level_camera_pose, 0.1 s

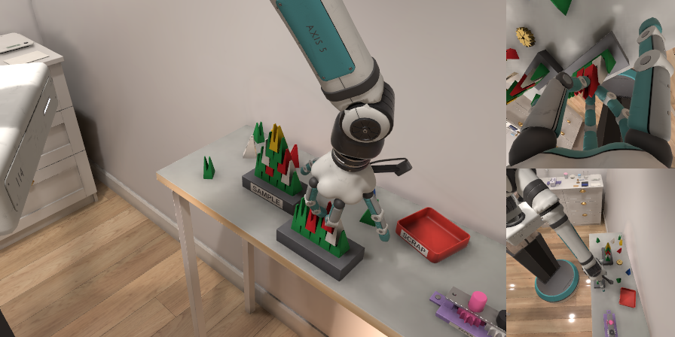R 133 527 609, -8 96 28, -74 13 -66, 13, tips 0 -16 147, 97 -32 141, 9 12 146, -9 11 147, -94 -31 143. Base. Camera 652, -1 58 82, 100 2 0
R533632402492596528426513434013t500500500i500500500m500500500r500500500l500500500 B500500500

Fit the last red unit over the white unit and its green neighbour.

R533632402492596528426513434000t500505498m501499500r501496498
